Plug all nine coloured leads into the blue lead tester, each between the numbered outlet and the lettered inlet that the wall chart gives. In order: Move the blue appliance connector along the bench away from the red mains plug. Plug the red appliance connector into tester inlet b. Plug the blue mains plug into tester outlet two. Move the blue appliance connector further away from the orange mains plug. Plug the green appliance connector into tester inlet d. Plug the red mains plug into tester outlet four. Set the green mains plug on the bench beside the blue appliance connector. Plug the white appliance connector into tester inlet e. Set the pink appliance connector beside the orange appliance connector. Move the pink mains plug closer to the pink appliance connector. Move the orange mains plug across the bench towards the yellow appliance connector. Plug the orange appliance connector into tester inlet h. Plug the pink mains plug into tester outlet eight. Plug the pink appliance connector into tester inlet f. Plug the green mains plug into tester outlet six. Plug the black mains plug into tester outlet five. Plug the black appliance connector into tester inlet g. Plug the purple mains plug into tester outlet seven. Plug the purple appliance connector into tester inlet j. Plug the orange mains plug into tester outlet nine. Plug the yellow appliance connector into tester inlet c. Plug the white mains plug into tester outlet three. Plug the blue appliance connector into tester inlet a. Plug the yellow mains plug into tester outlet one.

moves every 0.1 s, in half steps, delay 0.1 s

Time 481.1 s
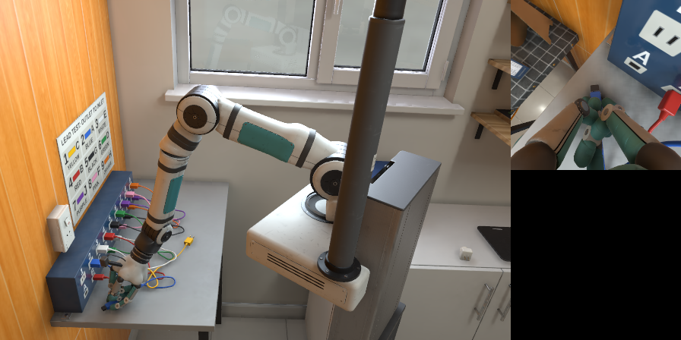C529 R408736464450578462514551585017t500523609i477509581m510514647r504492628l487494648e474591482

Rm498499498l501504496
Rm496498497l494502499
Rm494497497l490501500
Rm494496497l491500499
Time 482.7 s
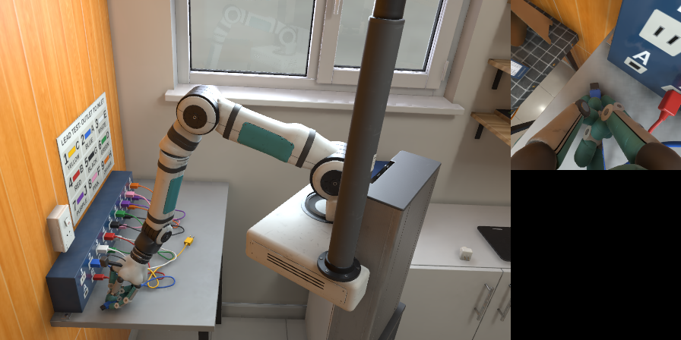C529 R408736464450578462514551585015t500524608i477509581m512508646r504492628l489492646e474591482

hold
hold
hold
R498490493
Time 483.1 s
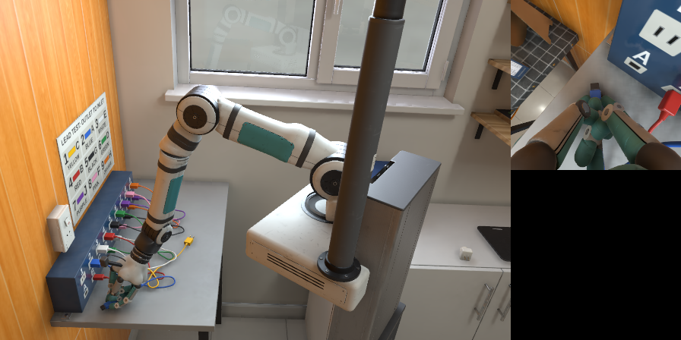C529 R408736464450578462514551585015t500524607i477509582m511509646r504493629l489492646e474591482

R495484485
R493480474500508500500
R491476467500518500500
R493478469501526503500
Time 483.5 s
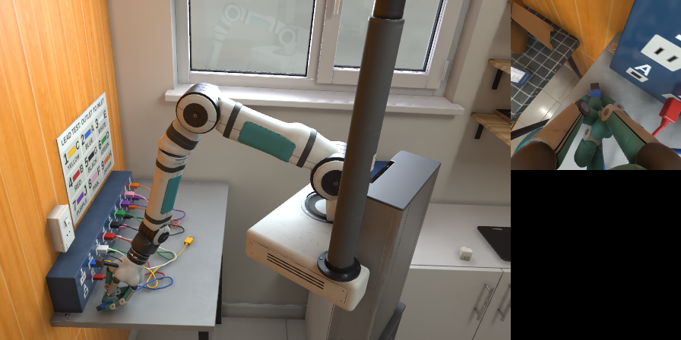C529 R406733460449578464518551584015t500524609i477509581m511509646r504492628l489492646e474589479

R499486476501532503500
R500490489501538503500
R498490499504540501500
R499494508504540501500
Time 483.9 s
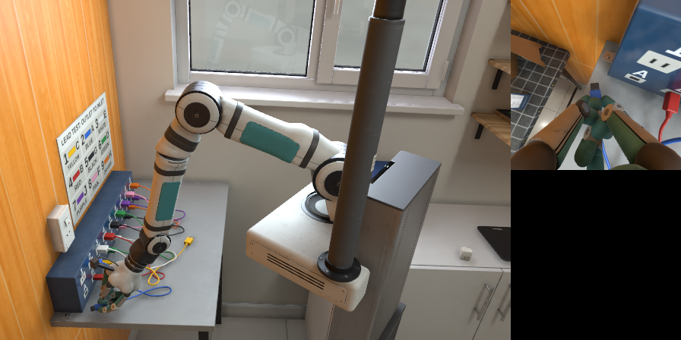C529 R404730456440577479538550578015t500524608i477509581m511509646r504493629l489492646e475585469

R499496514502542501500
R498496523502544501500
R499496525504542501500
R498496527504532501500
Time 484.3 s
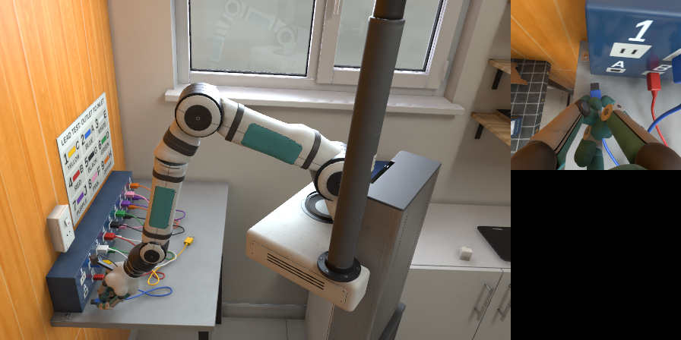C529 R403730460436577500560549563015t500524608i477509582m511509646r504492629l489492646e475584463

R497496529502522501500
R497498525
R500498517500504500500
R501498509
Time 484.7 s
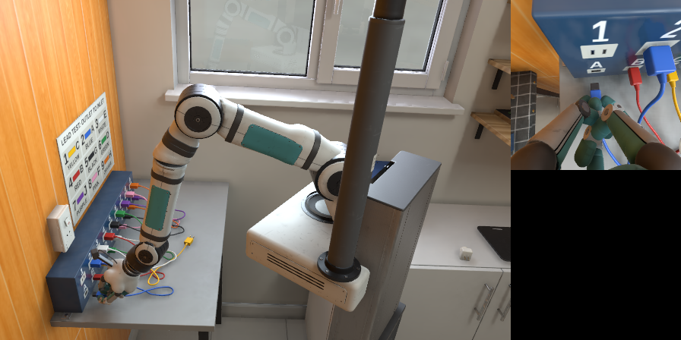C529 R403729466437577510568549555015t500524608i477509581m511509646r504493629l489492646e475584462

hold
hold
hold
R496496500498498499500
R489496502497498497500
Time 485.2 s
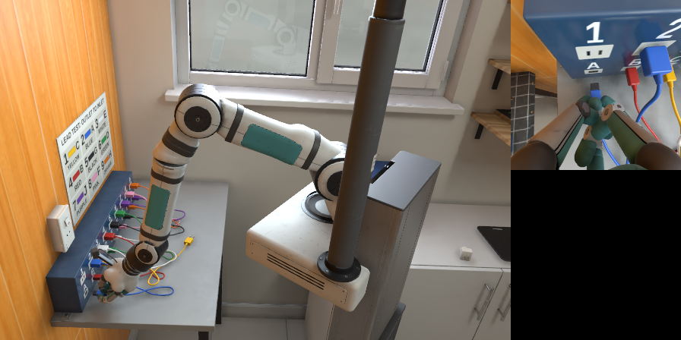C529 R402730466437577510568549555015t500524607i477509582m511509646r504493629l489492646e475585462

R488496504498498495500
R489496500497498497500
R491496501
R493498502
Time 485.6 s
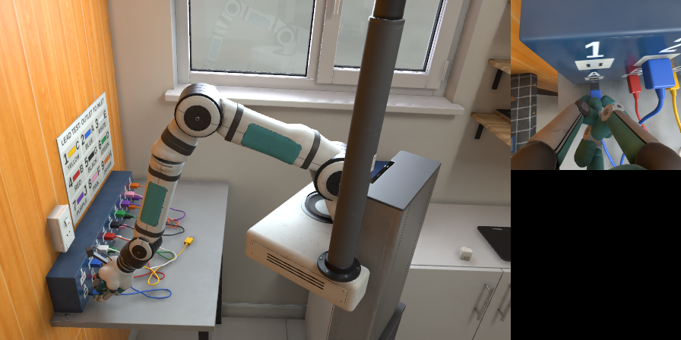C529 R399729467439579507569548554015t500524609i477509581m511509646r504492628l489492646e475585463

R496498500
hold
hold
hold
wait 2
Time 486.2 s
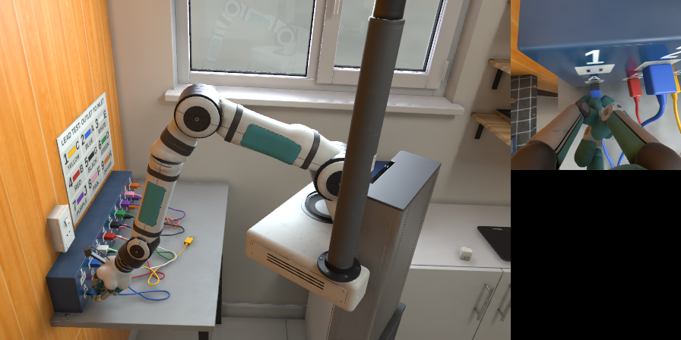C529 R398729467439579507569548554015t500524608i477509581m511509646r504492628l489492646e475585464

hold
R500498500
R494498500
R492498499
R494498500
R496496500500500500500
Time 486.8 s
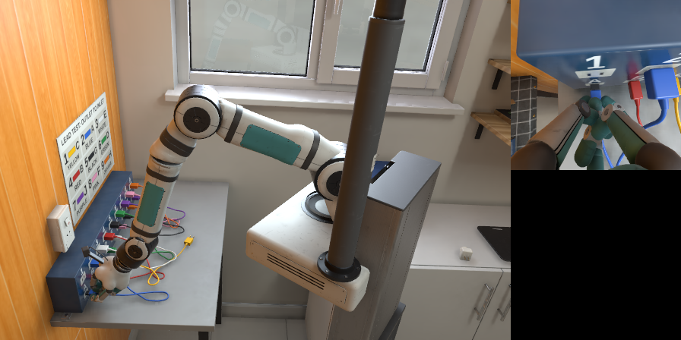C529 R397729467439579507569548554015t500524608i477509581m511509646r504493629l489492646e475586464

hold
R497496501
hold
hold
hold
